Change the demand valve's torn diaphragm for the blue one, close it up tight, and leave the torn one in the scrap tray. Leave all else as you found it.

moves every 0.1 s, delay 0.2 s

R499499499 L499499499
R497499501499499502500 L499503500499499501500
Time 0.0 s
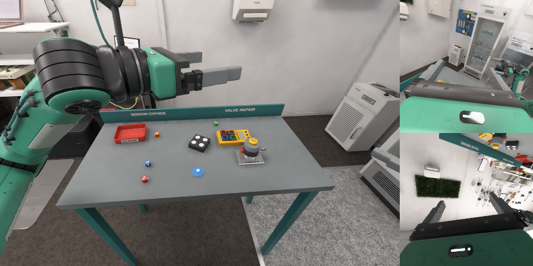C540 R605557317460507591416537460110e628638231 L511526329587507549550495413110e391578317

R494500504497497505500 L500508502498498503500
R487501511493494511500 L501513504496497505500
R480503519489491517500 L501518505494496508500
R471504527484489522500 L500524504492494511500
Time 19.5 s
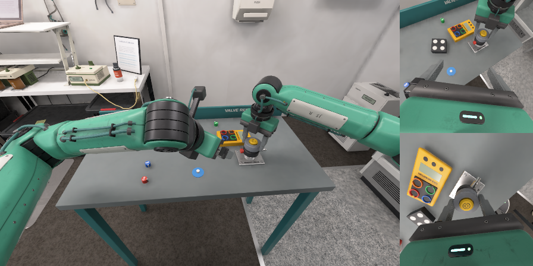C540 R551609365501600499582499442059e627566311 L512585336540574554580500440110e404573323

R499497499501446501500
R499497499501448502500
R499497499500459502500
R499497499500473501500
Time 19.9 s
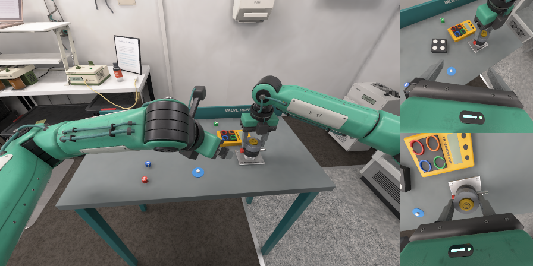C540 R551609365501600500599499517059e627565312 L512584336540574554580500440110e404573323

R499499499500486500500
hold
hold
R500499499
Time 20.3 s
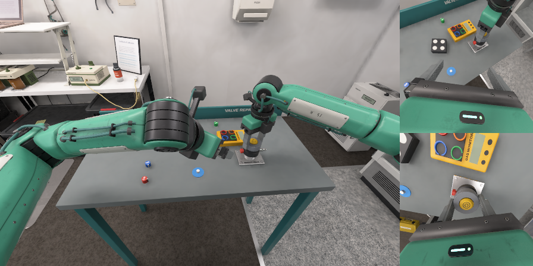C540 R551609365500600500587500550059e627565312 L512584336540574554580500440110e404573323

R500498499
R500493499
R500485499
R500475499
R501468499 L500499499
R506469499501501499500 L506500503
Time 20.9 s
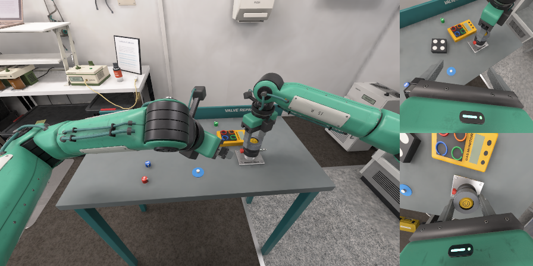C540 R551606365500600500587500550059e627564312 L512585336540574554580500440110e404573323

R513475500503502499500e507485494 L514503508
R526485501508505498500e519491484 L525506515500501500500
R538493501513508497500 L535508520
R547497501518511497500 L541510524500502500500
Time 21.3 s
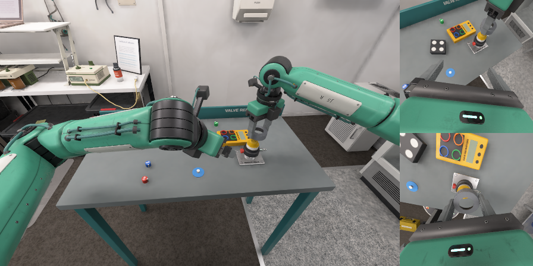C540 R554594365501600502587498548059e629558311 L515585338540574554580500440110e407573324

R550498502522513497500 L543513525
R550496503524514497500 L540514524500502499500
R548496503525514498500 L536516522
R546495502524513499500 L529516518501501499500
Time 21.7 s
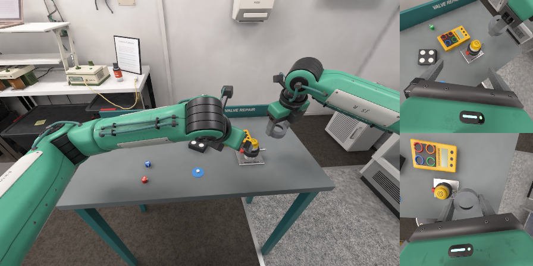C540 R569593366505598521592487536059e642558297 L528589346541574553579500439110e419575327

R544495502521511500500 L523514514501501500500
R538495501516508501500 L516510509
R530497500512506501500 L510507506
R520497500508504500500 L505504503
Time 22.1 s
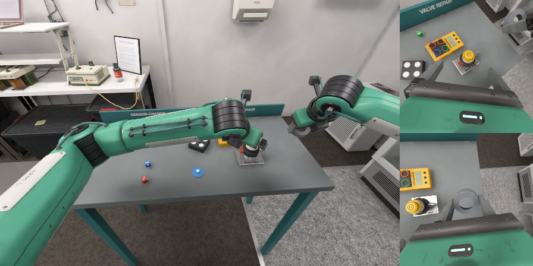C540 R590591368514584552597477510059e654561279 L542596355542574552578500437110e430577329

R513498499505502500500 L502502502
R506498499
hold
hold
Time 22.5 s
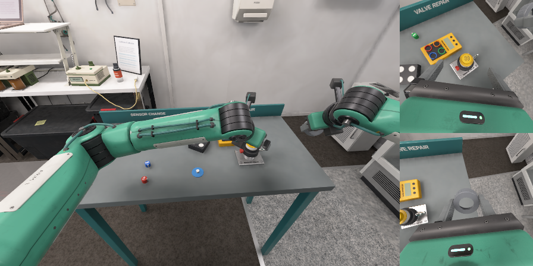C540 R602591369518575563597478499059e658562269 L547599358542574552578500437110e432579329

hold
hold
hold
R498499500 L498498499
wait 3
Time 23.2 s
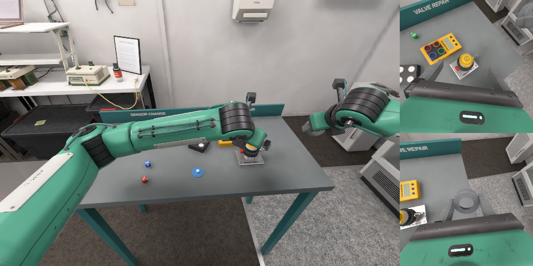C540 R603591369518575564598478499059e659562268 L547599358542574552578500437110e432579329

R499498498 L502504502500500500460
L506510506500500500460e506510499
L509517511500500500460
L511519513
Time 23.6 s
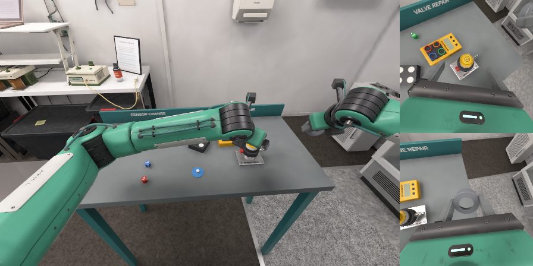C540 R603591369518575564598478499059e659562269 L547600359542574552578500437091e433579329

L509516512
L507512508
L504508505
L503505503
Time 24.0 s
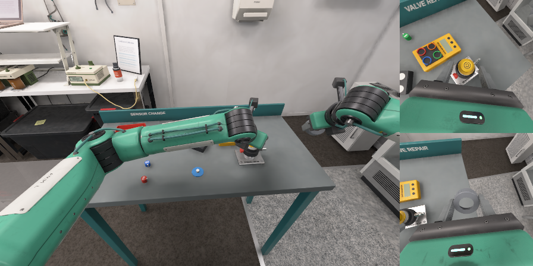C540 R602590369518575564598478499059e659561268 L551607364542574552578500437062e436582328

L501502501
hold
hold
L498499499500500499473
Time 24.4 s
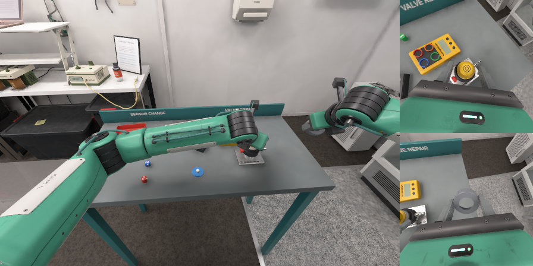C540 R602590369518575564598478499059e659561268 L553609365542574552578500437062e438583328

hold
L499499499500500500500
hold
hold
hold
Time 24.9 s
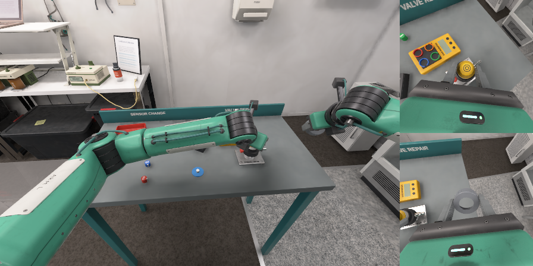C540 R602590369518575564598478499059e659561268 L553610365543574552578500437043e438584328

L499499499500500500490
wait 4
L499493499
L498487499
L496480498
L492478498
